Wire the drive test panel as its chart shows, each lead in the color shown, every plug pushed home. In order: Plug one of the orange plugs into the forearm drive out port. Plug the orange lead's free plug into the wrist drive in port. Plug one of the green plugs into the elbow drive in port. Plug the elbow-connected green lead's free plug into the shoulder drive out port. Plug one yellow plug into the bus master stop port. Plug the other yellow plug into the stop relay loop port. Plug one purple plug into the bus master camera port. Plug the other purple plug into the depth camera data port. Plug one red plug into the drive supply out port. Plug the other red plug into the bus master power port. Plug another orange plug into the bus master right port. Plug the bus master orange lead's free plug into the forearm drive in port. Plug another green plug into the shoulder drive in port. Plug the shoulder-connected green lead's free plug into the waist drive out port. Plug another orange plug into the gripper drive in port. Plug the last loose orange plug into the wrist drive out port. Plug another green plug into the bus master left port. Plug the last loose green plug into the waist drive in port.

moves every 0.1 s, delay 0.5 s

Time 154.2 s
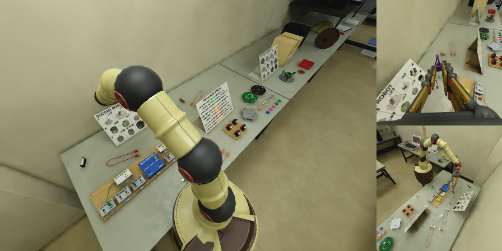C553 R431657425533559574592499460015e475556317

R502542453499509500500
R503544454499509500500
R503545456499509500500
R503546457499509500500
R502547459499509501500
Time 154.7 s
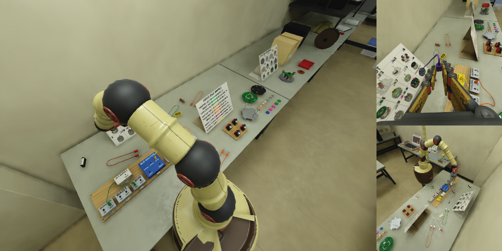C553 R430678400538558572588500453015e465563312

R503549460500509501500
R503551463500509500500
R503551466499508500500
R502549472499508501500
R502546479499507501500
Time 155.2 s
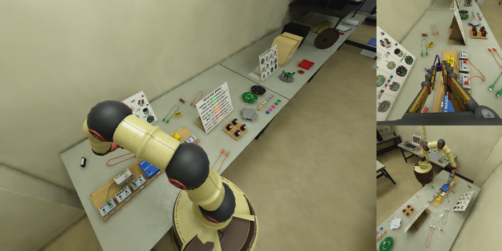C553 R431702377549558565580499440015e452577307

R502540486499506501500
R502531491499505501500
R501517495
hold
hold
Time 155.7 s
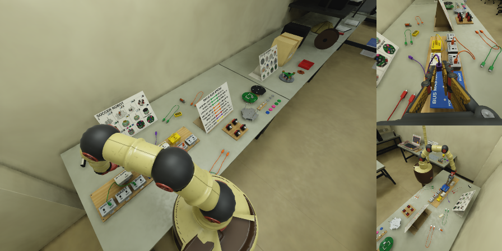C553 R432729360559558557570500428015e439598304

hold
hold
hold
hold
R501498501
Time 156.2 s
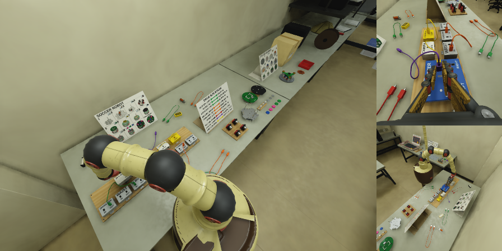C553 R432740356561559553566499424015e437606304

hold
hold
hold
R502503499
R502508498
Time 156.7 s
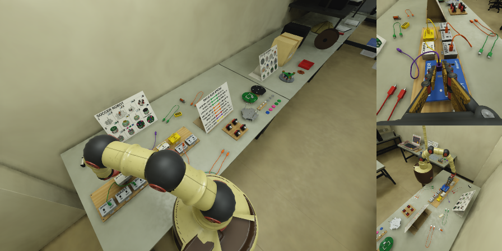C553 R432740356561559553566499424015e436606304

R502506498
R500501499
hold
hold
hold
R501500500
